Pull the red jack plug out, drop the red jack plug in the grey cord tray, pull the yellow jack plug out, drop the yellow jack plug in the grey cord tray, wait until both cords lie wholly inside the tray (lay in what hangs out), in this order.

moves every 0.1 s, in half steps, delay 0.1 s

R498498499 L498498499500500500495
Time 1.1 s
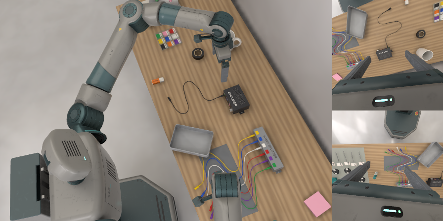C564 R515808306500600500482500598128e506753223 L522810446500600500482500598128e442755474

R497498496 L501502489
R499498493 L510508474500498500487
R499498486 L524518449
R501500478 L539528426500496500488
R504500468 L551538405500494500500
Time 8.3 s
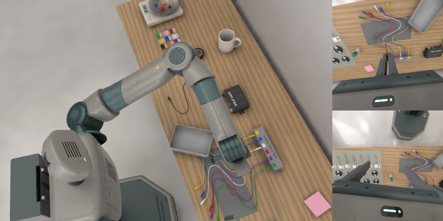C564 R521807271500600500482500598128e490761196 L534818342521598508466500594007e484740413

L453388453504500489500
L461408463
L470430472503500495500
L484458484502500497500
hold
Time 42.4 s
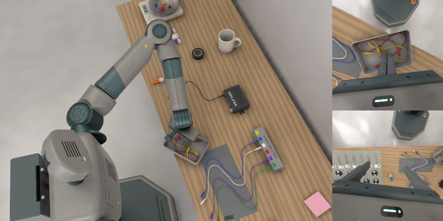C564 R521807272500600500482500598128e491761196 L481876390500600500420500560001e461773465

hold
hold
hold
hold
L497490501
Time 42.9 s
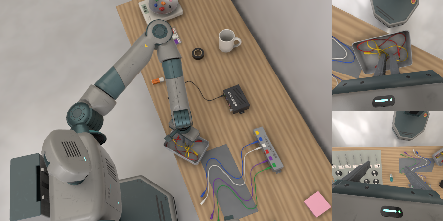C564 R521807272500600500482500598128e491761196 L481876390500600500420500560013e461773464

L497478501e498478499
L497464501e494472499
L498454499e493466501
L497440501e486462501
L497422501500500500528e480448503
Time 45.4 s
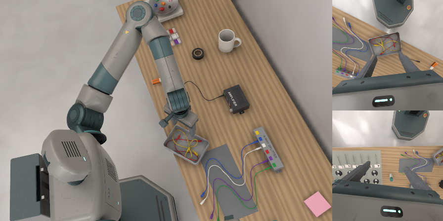C564 R521807272500600500482500598128e491761196 L481837390500600500420500560080e450749466

hold
hold
hold
hold
hold
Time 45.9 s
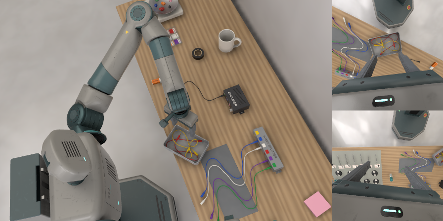C564 R521807272500600500482500598128e491761196 L481837390500600500420500560080e450749466

hold
hold
hold
hold
hold
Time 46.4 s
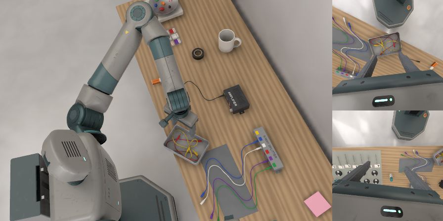C564 R521807272500600500482500598128e491761196 L481837390500600500420500560080e450749466

done
